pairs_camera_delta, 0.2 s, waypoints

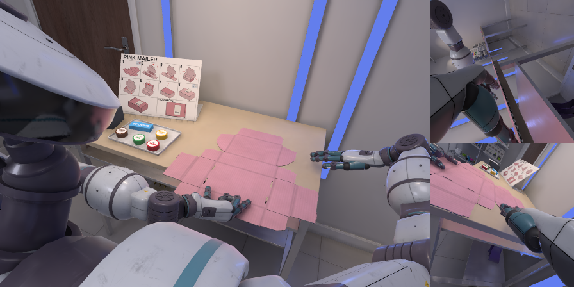R 473 136 941, -18 74 64, -75 -52 39, 35, tips 73 128 91, 38 177 120, 6 189 125. L 41 178 839, 34 -22 91, -93 -25 28, 85, tips 21 14 152, 22 -129 153, 8 -55 93. Base. Camera 1445, 4 -81 -58

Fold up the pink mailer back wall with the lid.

R: position x=-1 y=+6 z=+39 rotation rx=+2.4 ry=-2.1 rz=+1.0 grip=+1 thumb thumb_x=+0 thumb_y=+0 thumb_z=+0 index index_x=+0 index_y=+0 index_z=+0 middle middle_x=+0 middle_y=+0 middle_z=+0 | L: position x=+0 y=+11 z=+7 rotation rx=+0.1 ry=-0.4 rz=-0.3 grip=-1 thumb thumb_x=+0 thumb_y=+0 thumb_z=+0 index index_x=+0 index_y=+0 index_z=+0 middle middle_x=+0 middle_y=+0 middle_z=+0 | base forward=+0 left=+0 turn_left=+0.0
